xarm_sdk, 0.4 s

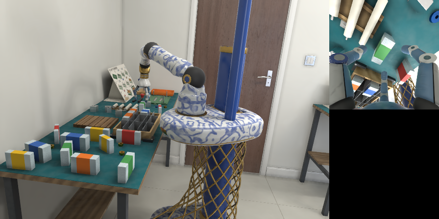R 68 -609 901, 1 -1 -100, -86 51 -1, 88, tips 0 -52 147, 45 26 147, -45 26 146. Base. Camera 732 1012 1342, -44 -85 -28, -89 45 5
arm.set_servo_cartesian([67.8, -609.2, 900.9, -179.3, -0.1, -120.8])
arm.set_gripper_position(526)
arm.move_thumb(0.0, -52.1, 146.9)
arm.move_index(45.0, 25.9, 146.6)
arm.move_middle(-44.7, 26.2, 146.4)
base.move(0.0, 0.0, 0.0)

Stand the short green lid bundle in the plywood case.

arm.set_servo_cartesian([67.1, -608.1, 881.0, -179.3, -0.3, -120.8])
arm.set_gripper_position(384)
arm.move_thumb(0.0, -38.8, 147.0)
arm.move_index(34.1, 19.4, 146.6)
arm.move_middle(-33.3, 19.3, 146.4)
